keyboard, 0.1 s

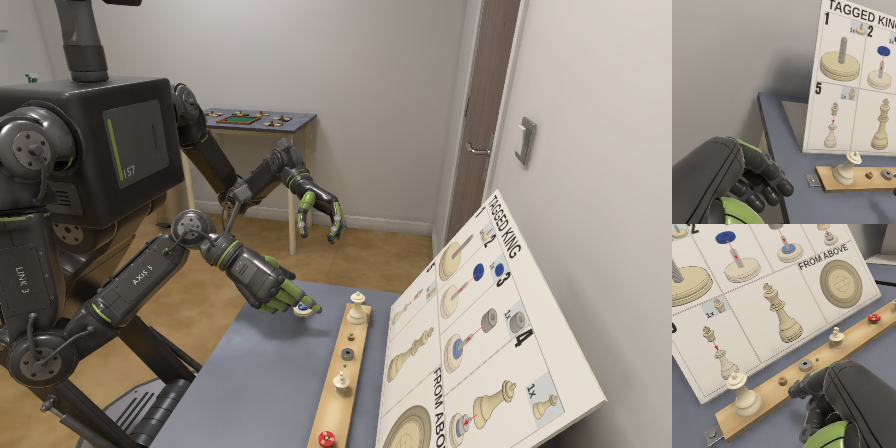R -53 425 604, 68 64 36, 47 0 -88, 71, tips 15 -12 123, 15 105 124, 6 44 75, -10 40 66, -21 39 59. L -31 384 761, -9 62 -78, -99 0 11, 42, tips 15 -19 124, 21 -75 125, 4 -75 125, -12 -76 122, -28 -78 109. Base. Camera 481, 1 43 90, 100 -2 0

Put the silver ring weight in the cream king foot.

R> d5 f1 s8 k1 e1 j1 x14 thumb 0 15 1 index -1 -12 1
